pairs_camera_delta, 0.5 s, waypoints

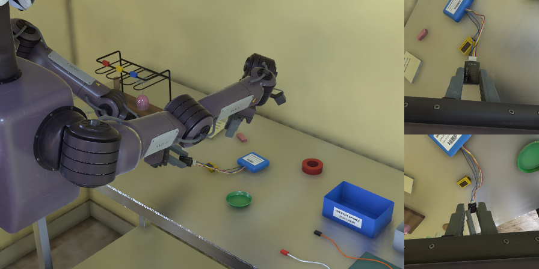R 75 -14 1826, -34 73 59, 4 64 -77, 22. L -56 70 1893, 65 42 64, -14 88 -44, 24. Camera 1067, -1 -86 -50

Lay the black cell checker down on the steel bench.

R: position x=+0 y=+0 z=+0 | L: position x=-3 y=+17 z=+11 rotation rx=-29.7 ry=+0.3 rz=-5.9 grip=-24
